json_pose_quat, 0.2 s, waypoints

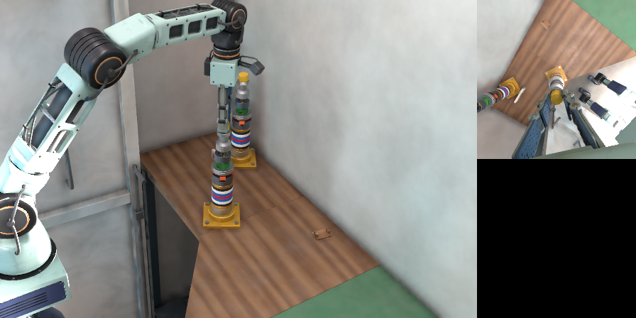R 580 58 321, 0 0 -100, -66 -75 0, 28. Base. Camera -78 -1026 1092, 45 69 -57, 85 -52 4
{"arm": {"position": [0.580, 0.058, 0.321], "rotation": [0.000, -0.936, 0.351, 0.003], "gripper": 0.028}, "base": [0.000, 0.000, 0.000]}

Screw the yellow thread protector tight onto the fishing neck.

{"arm": {"rotation": [-0.004, -0.831, 0.556, 0.003], "gripper": 0.023}}
